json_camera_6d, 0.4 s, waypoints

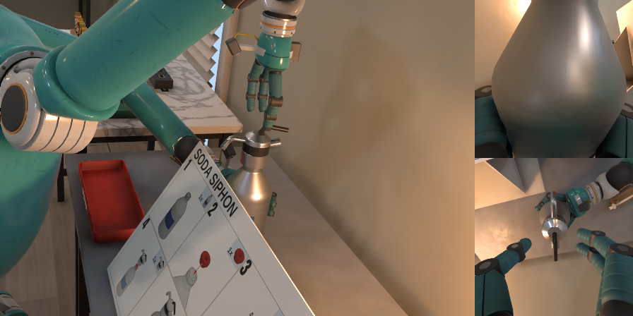R 46 -83 908, -14 88 45, -20 -47 86, 64, tips 0 -41 145, 12 40 147, -12 40 146. L 38 104 981, 61 49 -62, -77 19 -61, 66, tips 0 48 144, 12 -34 145, -12 -35 145. Base. Camera 646, 15 -88 -46
{"right": {"position": [0.046, -0.083, 0.908], "rotation": [-0.969, -0.027, -0.244, -0.202, -0.475, 0.856], "gripper": 0.064, "thumb": [0.000, -0.041, 0.145], "index": [0.012, 0.040, 0.147], "middle": [-0.012, 0.040, 0.146]}, "left": {"position": [0.038, 0.104, 0.981], "rotation": [0.185, -0.851, -0.492, -0.770, 0.185, -0.610], "gripper": 0.066, "thumb": [0.000, 0.048, 0.144], "index": [0.012, -0.034, 0.145], "middle": [-0.012, -0.035, 0.145]}, "base": [0.000, 0.000, 0.000]}

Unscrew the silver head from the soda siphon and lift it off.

{"right": {"position": [0.043, -0.072, 0.916], "rotation": [-0.991, -0.132, -0.033, 0.031, -0.454, 0.890], "gripper": 0.065, "thumb": [0.000, -0.041, 0.145], "index": [0.012, 0.040, 0.147], "middle": [-0.012, 0.040, 0.147]}, "left": {"position": [0.038, 0.104, 0.981], "rotation": [0.192, -0.848, -0.495, -0.770, 0.182, -0.612], "gripper": 0.051, "thumb": [0.000, 0.024, 0.142], "index": [0.012, -0.017, 0.143], "middle": [-0.012, -0.016, 0.142]}, "base": [0.000, 0.000, 0.000]}
